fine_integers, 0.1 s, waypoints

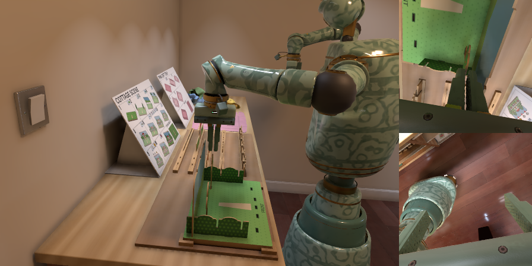R 283 -384 231, -1 0 -100, 0 -100 0, 110. L 396 477 158, 0 0 -100, 96 29 0, 5. Base. Camera 143 1210 461, 35 -88 -32, -92 -39 3
28333,-38424,23127,31401,-64,-143,11000,39551,47673,15841,18718,25217,6,450,0,0,0

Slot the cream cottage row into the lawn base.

28405,-38329,23193,31402,-71,65,11000,39551,47673,16441,18686,25229,-11,1750,29,-49,-5
